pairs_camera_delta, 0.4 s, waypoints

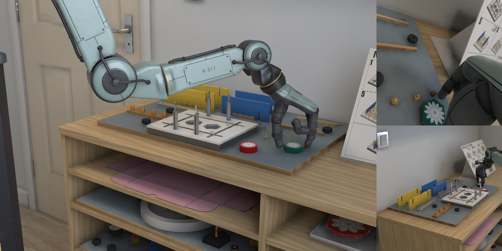R 274 40 1354, 0 95 31, 99 -4 12, 35, tips 20 19 149, 19 94 150, 8 52 90, -13 48 80. Base. Camera 495, 0 -95 -31

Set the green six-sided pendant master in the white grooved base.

position x=+0 y=+3 z=+1 rotation rx=+0.0 ry=+0.1 rz=-0.2 grip=-1 thumb thumb_x=+0 thumb_y=+0 thumb_z=+0 index index_x=+0 index_y=+0 index_z=+0 middle middle_x=+0 middle_y=+0 middle_z=+0 ring ring_x=+0 ring_y=+0 ring_z=+0 | base forward=+0 left=+0 turn_left=+0.0
